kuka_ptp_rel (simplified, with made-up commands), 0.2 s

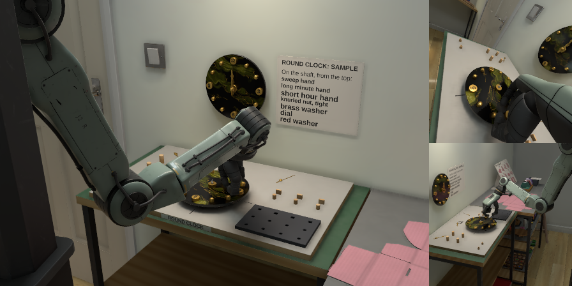R joints 42 14 95 35 -94 -63, 531 -236 918, 0 0 -100, 87 49 0, 8, tips 22 37 128, 23 76 131, 8 53 89, -13 49 79. Torso joints 741. Base. Camera -572 -467 1517, 90 22 -38, 23 -97 -2

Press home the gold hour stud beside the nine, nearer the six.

PTP_REL {A1 -1.21, A2 0.58, A3 -0.92, A4 0.78, A5 -1.38, A6 -2.57}
